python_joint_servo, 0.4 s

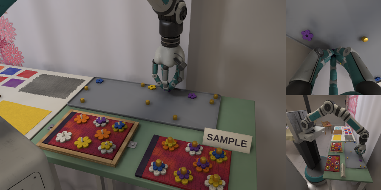R joints -7 57 73 2 50 -88, 709 88 40, 0 3 -100, -7 100 3, 12, tips 0 -13 146, 14 -5 147, 9 12 146, -9 12 147, -14 -5 147. Torso joints 696. Base. Camera 65 -366 491, 63 56 -53, 65 -76 -3
arm.servo_j([-0.123, 0.993, 1.275, 0.037, 0.870, -1.540])
arm.gripper.move(0.012)
arm.move_thumb(0.000, -0.013, 0.146)
arm.move_index(0.014, -0.005, 0.147)
arm.move_middle(0.009, 0.012, 0.146)
arm.move_ring(-0.009, 0.012, 0.147)
arm.move_little(-0.014, -0.005, 0.147)
torso.move(0.696)
base.move(0.000, 0.000, 0.000)

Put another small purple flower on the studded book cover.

arm.servo_j([-0.141, 0.757, 1.637, 0.042, 0.746, -1.530])
arm.gripper.move(0.000)
arm.move_thumb(0.000, -0.010, 0.145)
arm.move_index(0.008, -0.002, 0.144)
arm.move_middle(0.006, 0.009, 0.144)
arm.move_ring(-0.006, 0.007, 0.144)
arm.move_little(-0.008, -0.002, 0.144)
